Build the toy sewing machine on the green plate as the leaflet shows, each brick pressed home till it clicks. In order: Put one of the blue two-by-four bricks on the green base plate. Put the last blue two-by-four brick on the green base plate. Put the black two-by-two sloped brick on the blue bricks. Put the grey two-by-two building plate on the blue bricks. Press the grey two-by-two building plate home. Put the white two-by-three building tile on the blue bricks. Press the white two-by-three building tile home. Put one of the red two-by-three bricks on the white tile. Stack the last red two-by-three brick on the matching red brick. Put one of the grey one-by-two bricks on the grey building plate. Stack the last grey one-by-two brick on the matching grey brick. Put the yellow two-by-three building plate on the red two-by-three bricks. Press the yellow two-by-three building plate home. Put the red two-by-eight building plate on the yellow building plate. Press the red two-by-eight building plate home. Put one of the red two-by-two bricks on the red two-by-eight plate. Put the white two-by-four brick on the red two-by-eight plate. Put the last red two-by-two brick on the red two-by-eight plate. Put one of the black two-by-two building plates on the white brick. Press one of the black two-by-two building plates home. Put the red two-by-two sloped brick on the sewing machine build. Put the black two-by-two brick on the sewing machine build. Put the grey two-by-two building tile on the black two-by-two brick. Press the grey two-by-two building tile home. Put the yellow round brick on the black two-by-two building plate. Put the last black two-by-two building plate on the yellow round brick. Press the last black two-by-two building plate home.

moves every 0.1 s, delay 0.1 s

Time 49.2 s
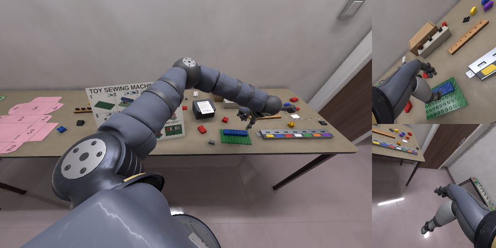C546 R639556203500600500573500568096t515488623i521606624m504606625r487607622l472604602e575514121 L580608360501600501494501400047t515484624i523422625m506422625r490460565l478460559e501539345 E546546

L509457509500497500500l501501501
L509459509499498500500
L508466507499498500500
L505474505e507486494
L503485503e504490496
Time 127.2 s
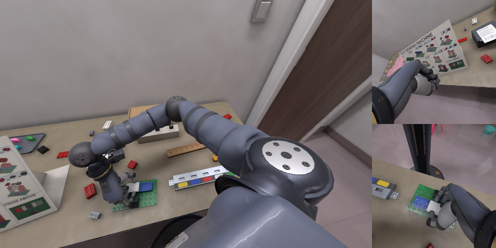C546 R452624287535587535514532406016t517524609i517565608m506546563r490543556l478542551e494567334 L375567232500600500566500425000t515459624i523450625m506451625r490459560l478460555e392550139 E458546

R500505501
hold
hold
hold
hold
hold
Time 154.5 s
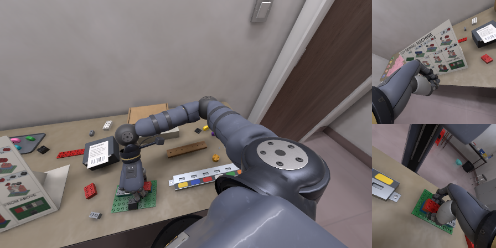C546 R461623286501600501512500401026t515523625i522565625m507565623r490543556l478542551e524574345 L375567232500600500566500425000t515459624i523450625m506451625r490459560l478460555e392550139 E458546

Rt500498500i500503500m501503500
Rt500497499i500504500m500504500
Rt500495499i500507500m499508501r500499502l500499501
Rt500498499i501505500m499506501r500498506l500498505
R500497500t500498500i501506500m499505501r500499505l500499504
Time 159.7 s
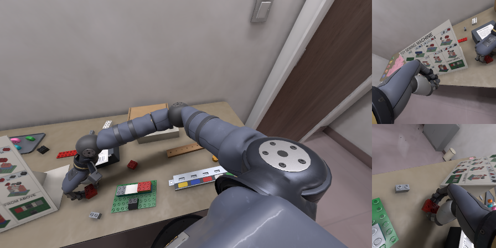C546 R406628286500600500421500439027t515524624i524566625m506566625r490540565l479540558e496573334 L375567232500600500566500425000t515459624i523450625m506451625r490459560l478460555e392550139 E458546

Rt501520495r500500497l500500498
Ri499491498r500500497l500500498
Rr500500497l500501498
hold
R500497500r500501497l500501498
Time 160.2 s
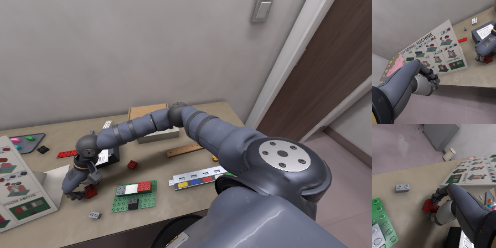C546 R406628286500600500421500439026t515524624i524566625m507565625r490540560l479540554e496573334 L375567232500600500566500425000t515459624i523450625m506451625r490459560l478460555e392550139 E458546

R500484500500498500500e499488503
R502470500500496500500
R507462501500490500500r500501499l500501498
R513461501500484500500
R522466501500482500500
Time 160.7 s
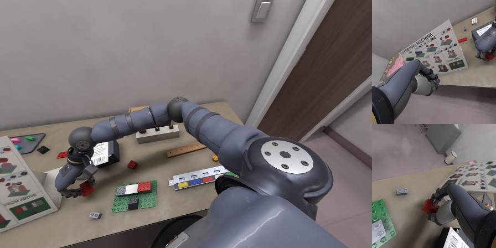C546 R407617286500600500426500433026t515524624i524566625m507566625r490541557l478541552e496567336 L375567232500600500566500425000t515459624i523450625m506451625r490459560l478460555e392550139 E458546

R531473501500482499500r499502499
R537481501500481499500
R540488501500481500500
R542495501500481500500e522499511
R543498502499482499500
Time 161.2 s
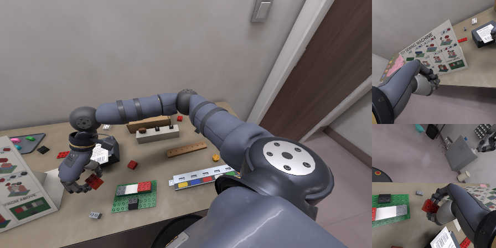C546 R424604286499600501453500412026t515524624i524566625m507566625r490543556l478542551e504564341 L375567232500600500566500425000t515459624i523450625m506451625r490459560l478460555e392550139 E458546

R543500502500482499500
R543501501500481499500
R543504501500481499500
R542507501500482499500
R539512501500482499500
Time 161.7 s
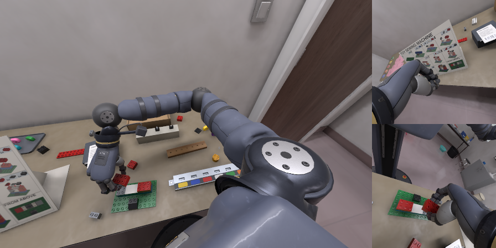C546 R445603287499600500484500401026t515524624i524566625m507566625r490543556l478542551e517565346 L375567232500600500566500425000t515459624i523450625m506451625r490459560l478460555e392550139 E458546

R533518502500483499500e516507502
R520521501500489499500e509507500
R507519500500495499500e503507499
R501512500
hold
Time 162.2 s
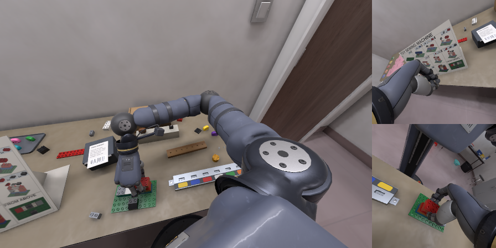C546 R461613287500600500511500401026t515524624i524566625m507566625r490543556l478542551e524569346 L375567232500600500566500425000t515459624i523450625m506451625r490459560l478460555e392550139 E458546

hold
hold
hold
R499501499500499500500
R499503498500498500500
R500505498
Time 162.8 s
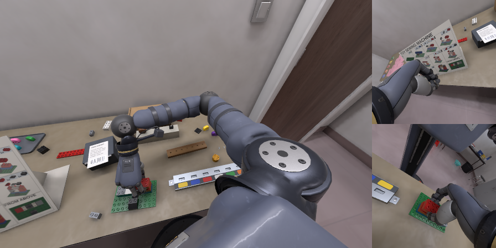C546 R461614287500600500512500401026t515524624i524566625m507566625r490543556l478542551e524570346 L375567232500600500566500425000t515459624i523450625m506451625r490459560l478460555e392550139 E458546

R500506499
R500505500
R500503500
R500502500
hold
hold
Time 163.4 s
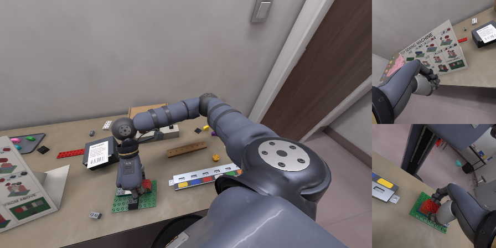C546 R461616287500600500513500401026t515524624i524566625m507565625r490543556l478542551e523571346 L375567232500600500566500425000t515459624i523450625m506451625r490459560l478460555e392550139 E458546

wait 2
R500504500t503531489i497485495m499484494r500500501l501500501
R500507500t505541482i497480492m498479490
R500509500
R500511500t505542481i498480492m499479490r500500499
R500512500500500500500i497480493
R499513500m501479491
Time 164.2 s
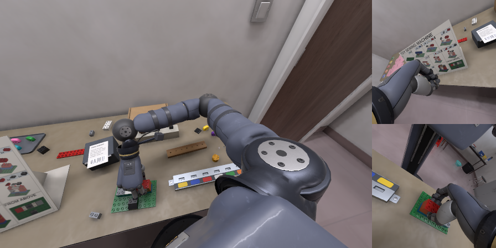C546 R461618287500600500513500401024t515525624i524565624m504564625r490543557l478542551e523572346 L375567232500600500566500425000t515459624i523450625m506451625r490459560l478460555e392550140 E458546

R499513501
hold
hold
hold
R500505500
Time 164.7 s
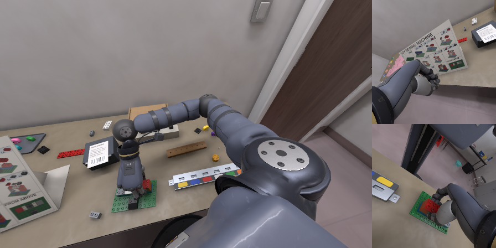C546 R460618287499600500513501401024t516524624i522565624m508564624r490543556l478542551e523572346 L375567232500600500566500425000t515459624i523450625m506451625r490459560l478460555e392550140 E458546

R500500500t503533488i499485495m498484494
R500499500t501512497i500495498m499494498
Rt500499500i500501500m500500499
Rt500498500i499502500m500502500
Rt500498500i499503500m500503500
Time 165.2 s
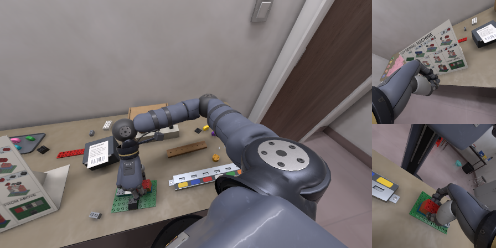C546 R461617286500600500513500401028t516522624i523566625m508565624r490543556l478542551e523572345 L375567232500600500566500425000t515459624i523450625m506451625r490459560l478460555e392550139 E458546

Rt500497499i500504500m500504500
Rt499496499i501506500m500507500r500498503l500498502
Rt499498500m499506500r500497504l500499503
R500498500t499504501i501500501m498500501r500498509l501498508
R500486500t500509500i500497500m499495500l501499506
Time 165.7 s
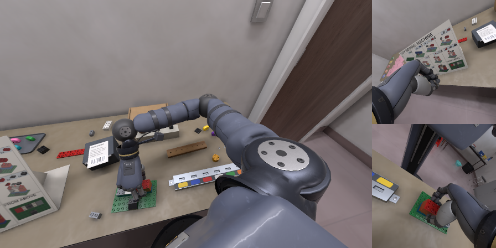C546 R461617286500600500513500401039t515518624i523573625m507573625r490540560l478541554e523572345 L375567232500600500566500425000t515459624i523450625m506451625r490459560l478460555e392550139 E458546

R497473498500501500500t500503500i500498500m500498500
R485471492500504500500t500510498i500495499m500496499e483484500
R472475485500506500500t500499500i501500500m500501500
R463483481500507500500
R459492479500507500500m500502501
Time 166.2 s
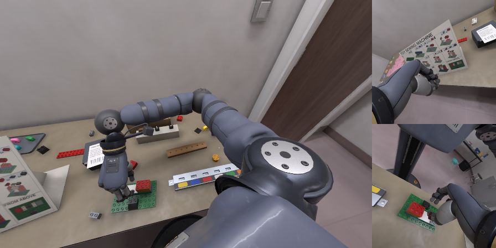C546 R454606283500600500508500400025t515527623i524568625m507568625r490540566l479539559e516566345 L375566232500600500566500425000t515459624i523450625m506451625r490459560l478460555e392550139 E458546

R458498478500508500500
R458501478500508500500e464498482
R459506478500507501500e467499481
R461511479500507501500e470502480
R468518484500507501500e477507482
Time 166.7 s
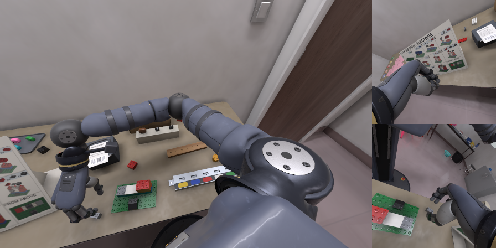C546 R429605270500600500493500400032t515523624i524570625m507570625r490540566l479539559e496565336 L375567232500600500566500425000t515459624i523450625m506451625r490459560l478460555e392550139 E458546

R478522489500506501500e485510486
R489522495e495510493
R496518498500502501500
R499510500
hold
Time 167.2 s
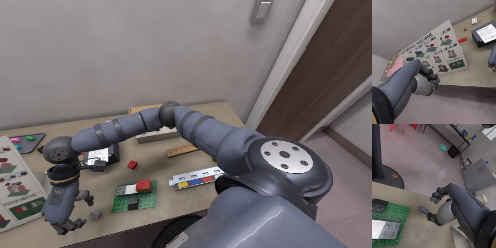C546 R420615266500600500485500401032t515523624i524570625m507570625r490540566l479539559e489569330 L375567232500600500566500425000t515459624i523450625m506451625r490459560l478460555e392550139 E458546

R501500500
hold
hold
hold
R500510500
R501520500
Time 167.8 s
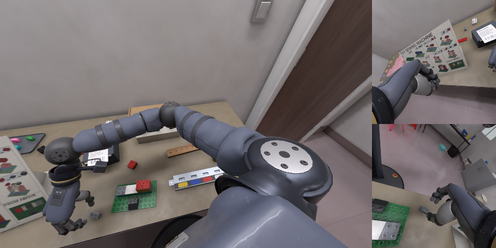C546 R421615266500600500485500401032t515523624i524570625m507570625r490540566l479539559e489569330 L375567232500600500566500425000t515459624i523450625m506451625r490459560l478460555e392550139 E458546

R501523499
R500520500
R500516500500499500500
R501512500
hold
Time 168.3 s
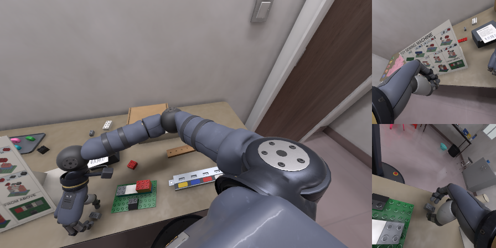C546 R421626266500600500486500401032t515523624i524570625m507570625r490540566l479539559e490575328 L375567232500600500566500425000t515459624i523450625m506451625r490459560l478460555e392550139 E458546

R500501500
Rt500504500i500497500m500495500
Rt500505500i500496500
Ri500496500m500494499
Rt500504500i500496500m500494499
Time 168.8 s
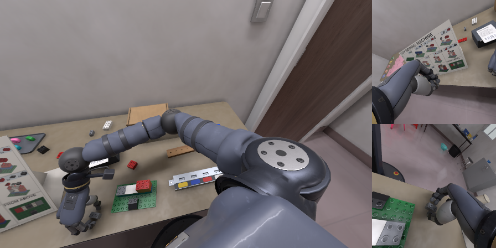C546 R421627266500600500486500401025t515526624i524567625m507567626r490540566l479539559e490576328 L375567232500600500566500425000t515459624i523450625m506451625r490459560l478460555e392550139 E458546

Ri500496500m500495500
Rt500503500i500496500m500496500
Rt500503500i500496500m500496500
Rt499504500i500496500m500495500
Rt499499500i500496500m499500500
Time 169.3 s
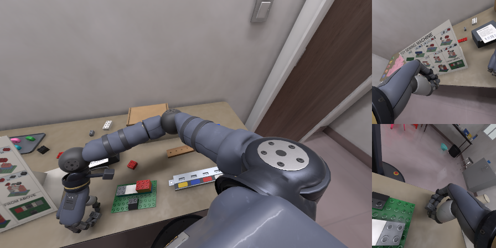C546 R421627266500600500486500401014t516531624i524561625m507559625r490540566l479539559e490576328 L375567232500600500566500425000t515459624i523450625m506451625r490459560l478460555e392550139 E458546

Rt500501500i499500500m500499500
Rt501509498i499498499m500496498r500500499
Rt502517495i499495498m500492497r500500497l500500497
Rt502520493i498491497m499491496
Rr500500497
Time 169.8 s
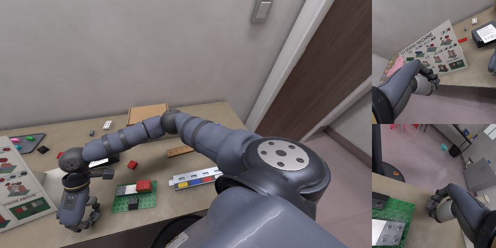C546 R421627266500600500486500401011t516533624i524560625m507558625r490540565l479540558e490576328 L375567232500600500566500425000t515459624i523450625m506451625r490459560l478460555e392550139 E458546

Ri498490496m499490495r500500497l501501498
Rl501501498
Rr500500497l501501498
R500498500i499490497l500500498
R501488501500502500500r500501497l500500498
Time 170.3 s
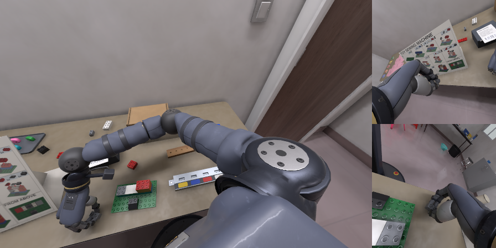C546 R421627266500600500486500401010t516533624i523559625m506558625r490540560l479541554e490576328 L375567232500600500566500425000t515459624i523450625m506451625r490459560l478460555e392550139 E458546

R502477502500505500500e503486508
R504479504500511500500r500501498l500501498e509487512
R506488507499516500500e515493514
R507493508499518500500e518494515
R507494509500518500500r500502499
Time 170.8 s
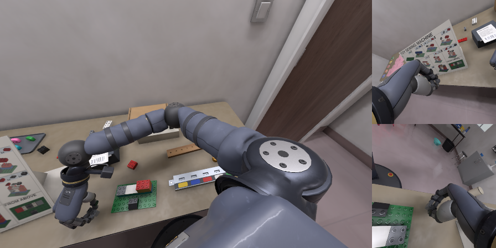C546 R422620267500600500474500403010t516533624i524559625m506558625r490541557l478541552e494572333 L375567232500600500566500425000t515459624i523450625m506451625r490459560l478460555e392550139 E458546

R508495509500518500500
R508496509500518500500
R508496509500518500500
R508495509500518500500
R508495509500518500500
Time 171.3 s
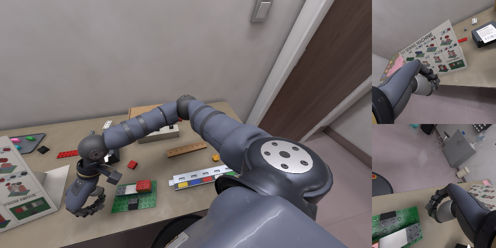C546 R427617272500600500440500420010t516533624i524559625m506558625r490543556l478542551e503568340 L375567232500600500566500425000t515459624i523450625m506451625r490459560l478460555e392550139 E458546

R508496509500518500500
R507496509500518500500
R507496510500518500500
R508495510500518500500e512497505
R508496509500518499500e510496505
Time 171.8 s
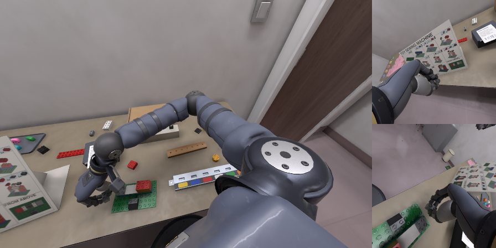C546 R431614278499600500417499445010t516533624i524559625m506558625r490543556l478542551e512567343 L375567232500600500566500425000t515459624i523450625m506451625r490459560l478460555e392550139 E458546

R508496509500518499500
R508497510500519500500
R508498509500519500500
R507501509500517500500
R505507506500512500500
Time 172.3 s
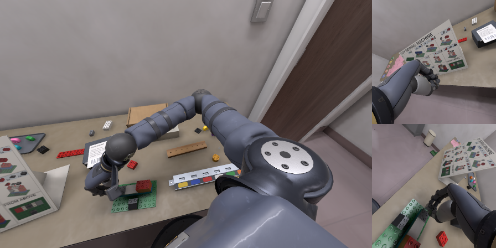C546 R435612283500600500403500477010t516533624i524559625m506558625r490543556l478542551e517567345 L375567232500600500566500425000t515459624i523450625m506451625r490459560l478460555e392550139 E458546

R503511503500506500500
R501508501
hold
hold
hold
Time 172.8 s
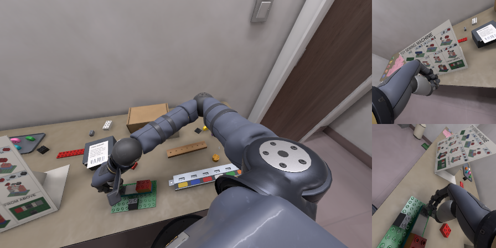C546 R437616285500600500401500488010t516533624i524559625m506558625r490543556l478542551e519570345 L375567232500600500566500425000t515459624i523450625m506451625r490459560l478460555e392550139 E458546

hold
R500500499499496501500
R500501498498492502500
R501505499499494501500
R501508500
R500508500500499500500
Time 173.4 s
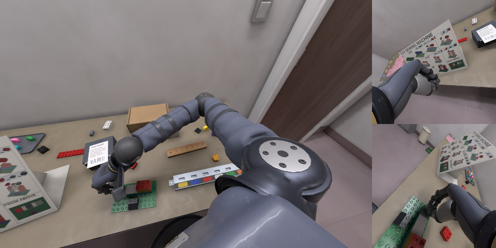C546 R437617284498600498402498481010t516533624i524559625m506558625r490543556l478542551e520570345 L375567232500600500566500425000t515459624i523450625m506451625r490459560l478460555e392550139 E458546

R500505500
R500502500
hold
hold
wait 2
R500504500t501519493
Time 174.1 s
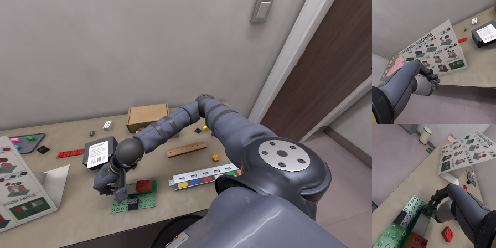C546 R437619284498600498402498480010t516533624i524559625m506558625r490543556l478542551e521571345 L375567232500600500566500425000t515459624i523450625m506451625r490459560l478460555e392550139 E458546

R500506500
R501507500
R500507500
hold
hold
hold
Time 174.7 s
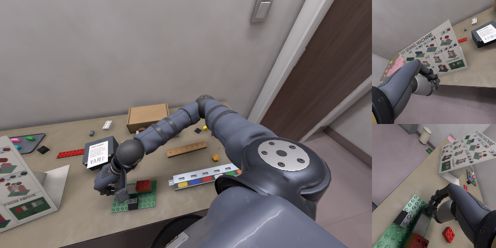C546 R436620284498600498402497480010t515533624i523559625m506557624r490543556l478542551e521572345 L375566232500600500566500425000t515459624i523450625m506451625r490459560l478460555e392550140 E458546

R501503500
R501500500t501515495i499493497m500493497
R500500500t500505499i500497499m500497499
Rt500499500i500501500m500501500
Rt500498500i500502500m500502500
Rt500497500i500503500m500503500
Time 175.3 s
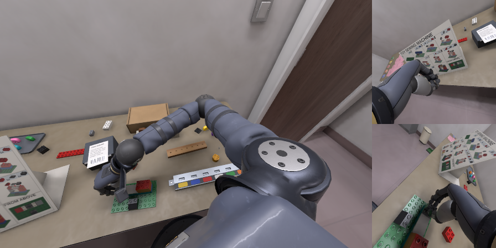C546 R437619284498600498402498480013t515531624i524560625m506559625r490543556l478542551e521572345 L375566232500600500566500425000t515459624i523450625m506451625r490459560l478460555e392550139 E458546

Rt500496500i500504500m500504500
Rt500497500
Rt500499500i500503500m500504500r500499502l501498503
R501497500t500498500i500504500m500506500r500498506l501498506
R502484502t500496500i500506500m500507500r500499504e501488504
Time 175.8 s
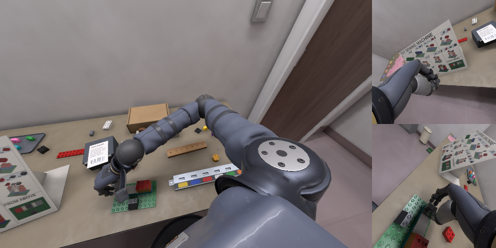C546 R437619284498600498402498480022t515527624i524565625m506564625r490542557l479540553e521572345 L375566232500600500566500425000t515459624i523450625m506451625r490459560l478460555e392550139 E458546

R505472507r500497504l500500502e504479506
R514473519r500498503l500500502e523479510
R524481533r500499503e542481511
R530486540
R531488541r500500502l500500502
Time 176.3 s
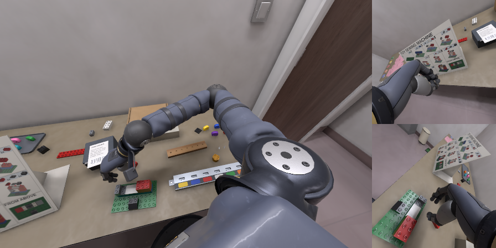C546 R444608294498600498402498480031t515524624i524571625m506570625r490539564l479539558e531563349 L375567232500600500566500425000t515459624i523450625m506451625r490459560l478460555e392550139 E458546

R530489540501500499500r500500502
R530489540
R530489540r500501501
R530489541
R530489541500500499500
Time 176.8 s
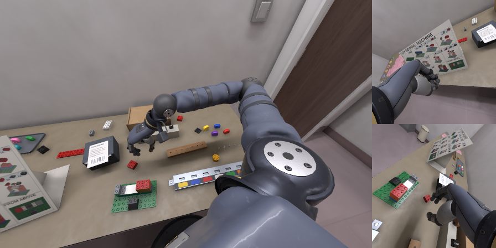C546 R461602316499600499402498480032t515524624i524571625m506570625r491540566l479539560e559556347 L375566232500600500566500425000t515459624i523450625m506451625r490459560l478460555e392550139 E458546

R530489541
R529489540501500499500e531489487
R528490538
R524491532
R519494525
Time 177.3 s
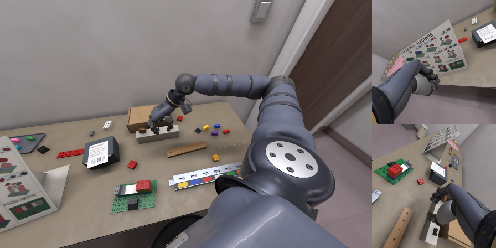C546 R478596338499600500402499480032t515524624i524571625m506570625r491540566l479539560e579552340 L375567232500600500566500425000t515459624i523450625m506451625r490459560l478460555e392550139 E458546

R510496514
hold
R500500500
hold
hold
B500500506
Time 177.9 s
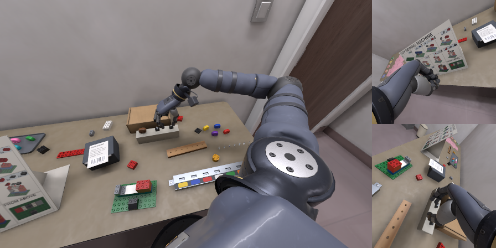C546 R481594343500600500402500480032t515524624i524571625m506570625r491540566l479539560e583551338 L375567232500600500566500425000t515459624i523450625m506451625r490459560l478460555e392550139 E458546

B500500516
B500500528
R498500499 B500500539
L500500498 B500500549
B500500557
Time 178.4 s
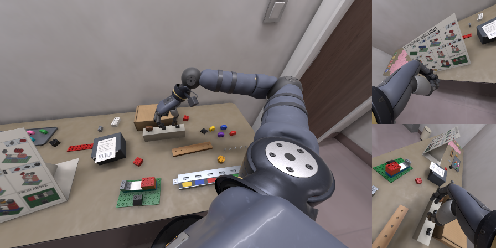C546 R481595343500600500402500480032t515524624i524571625m506570625r491540566l479539560e580551339 L375567232500600500566500425000t515459624i523450625m506451625r490459560l478460555e393550137 E458546

L500500499 B500500564
B500500570
B500500575
R499499499 L500500499 B500500577
B500500578
